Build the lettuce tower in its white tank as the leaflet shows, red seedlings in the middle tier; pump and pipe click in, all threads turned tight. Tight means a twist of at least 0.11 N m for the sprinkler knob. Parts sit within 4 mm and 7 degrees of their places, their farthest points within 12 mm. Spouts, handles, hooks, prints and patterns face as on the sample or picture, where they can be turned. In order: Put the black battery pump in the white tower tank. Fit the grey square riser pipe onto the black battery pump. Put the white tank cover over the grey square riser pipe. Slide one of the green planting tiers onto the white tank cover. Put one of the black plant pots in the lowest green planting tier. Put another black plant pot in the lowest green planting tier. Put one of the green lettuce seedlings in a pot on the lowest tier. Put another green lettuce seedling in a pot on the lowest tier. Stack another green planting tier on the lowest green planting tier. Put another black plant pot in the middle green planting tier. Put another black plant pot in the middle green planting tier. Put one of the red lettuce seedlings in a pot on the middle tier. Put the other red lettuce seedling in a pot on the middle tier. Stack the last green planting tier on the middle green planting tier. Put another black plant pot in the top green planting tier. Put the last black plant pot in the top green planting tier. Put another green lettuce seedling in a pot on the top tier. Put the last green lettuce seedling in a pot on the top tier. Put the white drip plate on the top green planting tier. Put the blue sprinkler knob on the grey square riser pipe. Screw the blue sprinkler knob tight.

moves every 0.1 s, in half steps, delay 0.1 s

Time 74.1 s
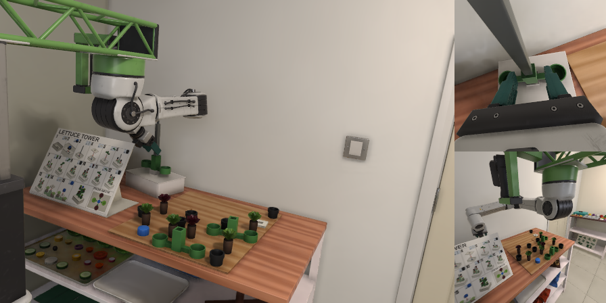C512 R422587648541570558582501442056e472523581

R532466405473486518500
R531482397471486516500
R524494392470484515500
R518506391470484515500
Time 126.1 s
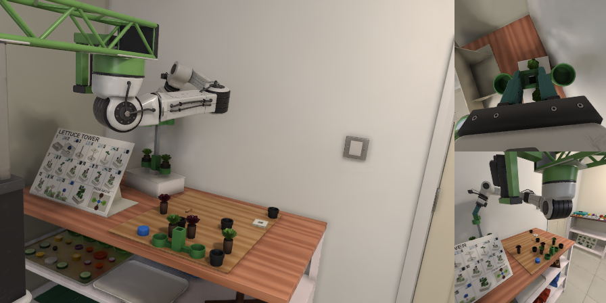C512 R422544655455582535562500578032e490516566

hold
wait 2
R500514500
R500532500
R500554500
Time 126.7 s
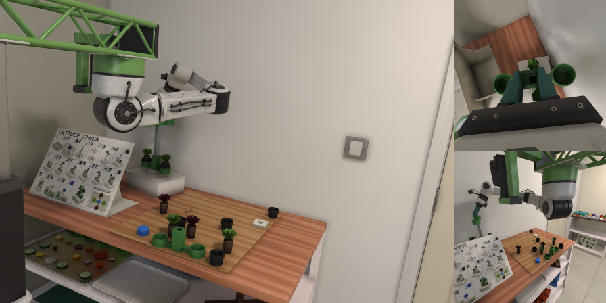C512 R422547655455582535562500578032e490518566

R500566500
R500576500
R500576500
R500576500
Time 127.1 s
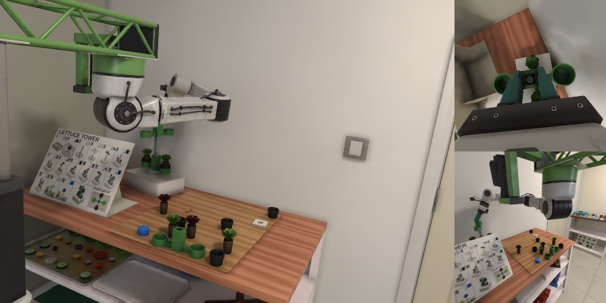C512 R422559655455582535562500578032e491524566

R500574500
R500564500
R500552500
R500536500
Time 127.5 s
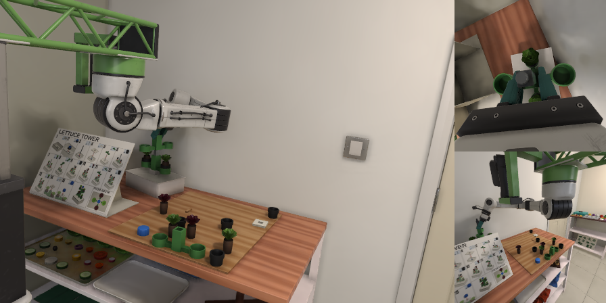C512 R421575655455582535562500578032e491533565

R500524500
R500510500
hold
R500504500500500500497
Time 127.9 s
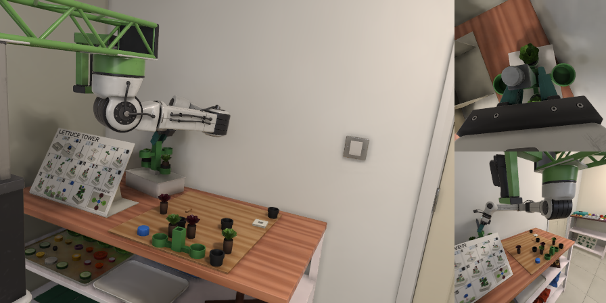C512 R422580655455582535562500578032e491536565

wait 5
R500500500
R500498500500500500514
hold
hold
hold
hold
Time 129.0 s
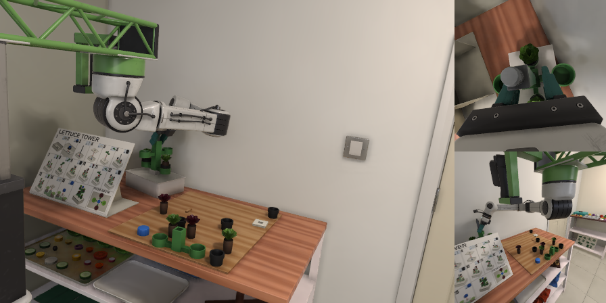C512 R422580655455582535562500578046e491536565

hold
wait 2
R506488495
R516472487500500500516
R532456471500502500500
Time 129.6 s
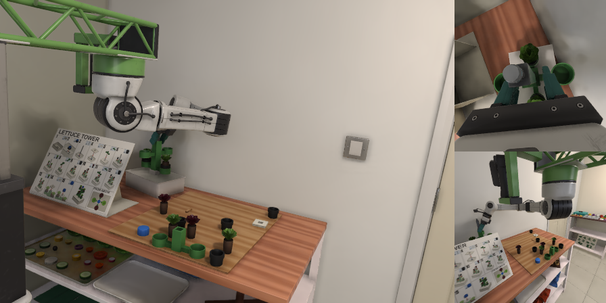C512 R423577654455582535562500578046e493535563

R544448455
R559458437498504499500
R569476424498506499500
R576494417498506499500
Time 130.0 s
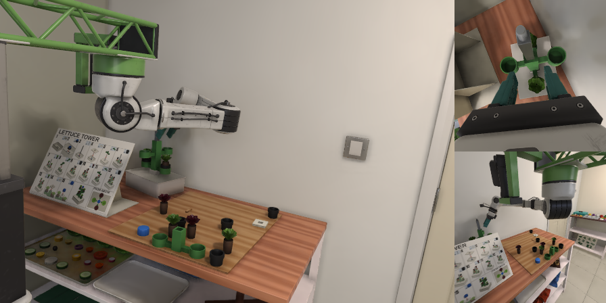C512 R435569642457582537565500576061e503530550

R577504415498506499500
R576510414498506499500
R574516413498506499500
R574522413497506498500
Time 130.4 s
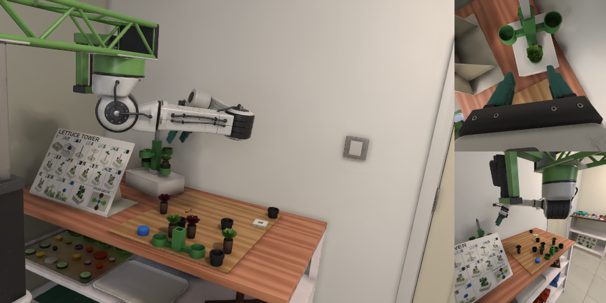C512 R449570626459583538568500573062e511532534

R574524415497506498500
R573528417497508498500
R572530416498508499500
R572532416498506499500
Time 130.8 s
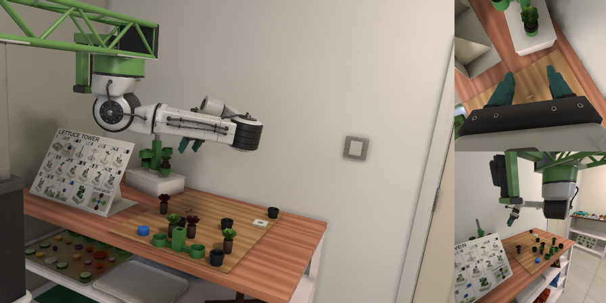C512 R467577605463584539572500569062e516537505

R572536416498506499500
R570540418497506498500
R569540419497508498500
R568542421498508499500
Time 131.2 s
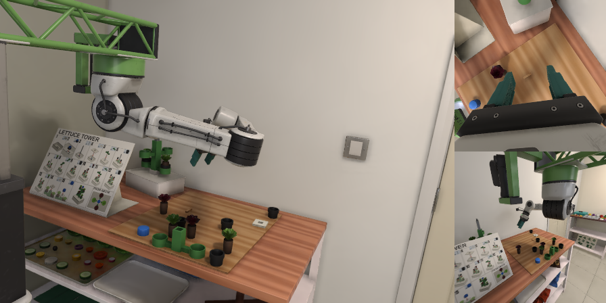C512 R482585588466585540576500565062e513542483

R568546421498506499500
R566550420497506498500
R565554421497506498500
R563558425498506499500
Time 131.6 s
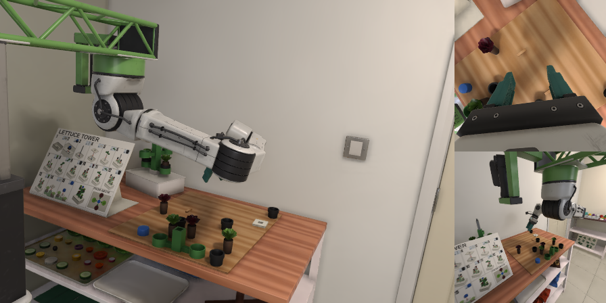C512 R495594573468586541578500562062e508547469

R561564431498506499500
R554570438498506499500
R544574448498504499500
R527560468498504499500
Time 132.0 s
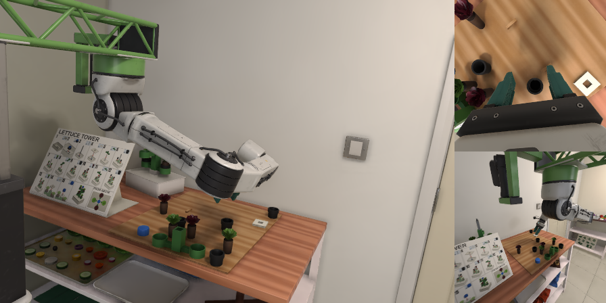C512 R507608558470586541581500559062e500553456

R513542485
R503522495
hold
R500500500
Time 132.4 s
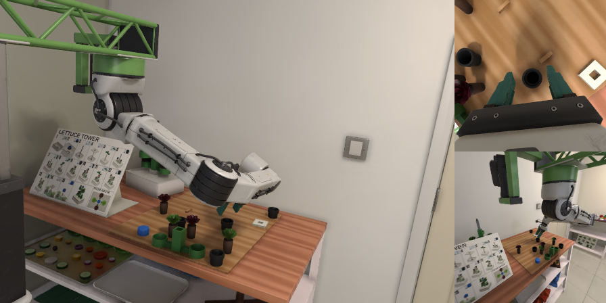C512 R510616555471586541582500558062e497558454

hold
R500500500
R500508500
R498520499
R498532499
R500538500
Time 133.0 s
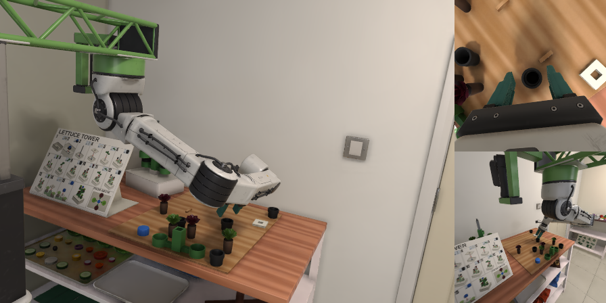C512 R510618555471586541582500558062e497559455

R500532500e493522507
R500520500e495516507
R500510500e498508503
Re500502503
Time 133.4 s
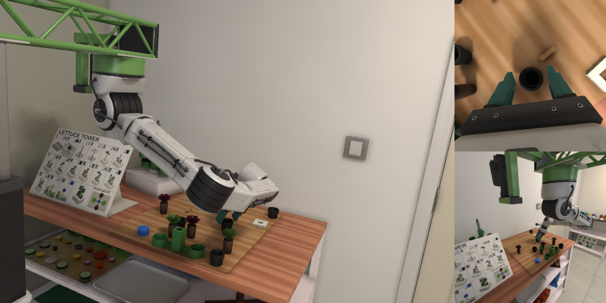C512 R510625555471586541582500558062e495563456

hold
R498498499499500502481
hold
hold
